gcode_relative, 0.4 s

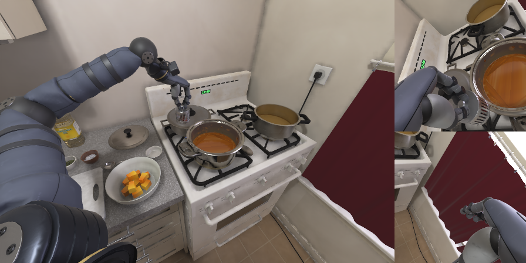R 466 -393 1262, 0 0 -100, 100 0 0, 96, tips 15 -12 123, 21 106 124, 4 106 125, -13 107 122, -28 104 102. L 532 373 1194, 0 -1 -100, -98 20 0, 6, tips 15 -40 124, 23 -60 125, 6 -63 125, -10 -43 56, -22 -42 51. Base. Head 32 38. Camera 124 46 1473, 67 42 -62, 53 -85 0

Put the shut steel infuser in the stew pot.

T2 G91 G1 X0.3 Y-0.5 Z0.1 A0.0 B0.0 C0.0 S0.0
M100 (base) 13.7 0.8 7.3
